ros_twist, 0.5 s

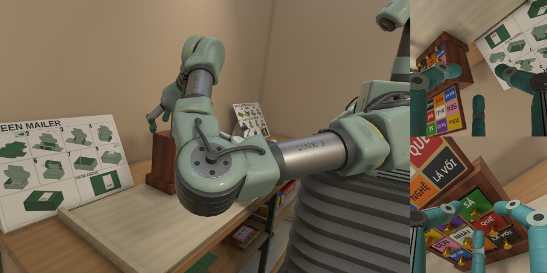R 571 -115 184, 99 -6 -10, -11 -38 -92, 46, tips 0 -32 146, 27 16 146, -27 15 147. L 559 224 308, 57 -27 -77, 37 93 -5, 50, tips 0 33 147, 29 -17 147, -29 -17 146. Base. Camera 161 772 456, 43 -87 -24, -88 -47 9

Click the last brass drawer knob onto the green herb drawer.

right_twist: {linear: {x: -0.061, y: -0.146, z: 0.060}, angular: {x: 1.30, y: 0.91, z: 0.50}}
right_gripper: {position: 0.050}
right_thumb: {thumb_x: 0.000, thumb_y: 0.000, thumb_z: 0.000}
right_index: {index_x: 0.000, index_y: 0.000, index_z: 0.000}
right_middle: {middle_x: 0.000, middle_y: 0.000, middle_z: 0.000}
left_twist: {linear: {x: -0.049, y: 0.188, z: -0.079}, angular: {x: -0.73, y: 0.38, z: 0.94}}
left_gripper: {position: 0.051}
left_thumb: {thumb_x: 0.000, thumb_y: 0.000, thumb_z: 0.000}
left_index: {index_x: 0.000, index_y: 0.000, index_z: 0.000}
left_middle: {middle_x: 0.000, middle_y: 0.000, middle_z: 0.000}
cmd_vel: {linear: {x: 0.000, y: 0.000}, angular: {z: 0.000}}
